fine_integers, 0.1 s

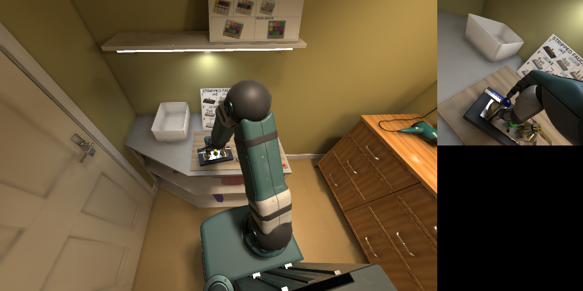R 544 112 110, 0 12 -99, 100 2 0, 17, tips 15 24 124, 16 70 126, 6 43 74. Base. Head -12 52. Camera 14 157 821, 61 -13 -78, -21 -98 0
54412,11224,10984,-21341,-21797,-1335,1727,1516,2414,12398,1554,6961,12558,625,4321,7373,0,0,0,-2110,9003

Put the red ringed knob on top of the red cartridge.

54390,11131,11479,-21340,-21796,-1338,1767,1474,2398,12408,1548,6927,12557,617,4332,7398,1,0,0,-2110,9003
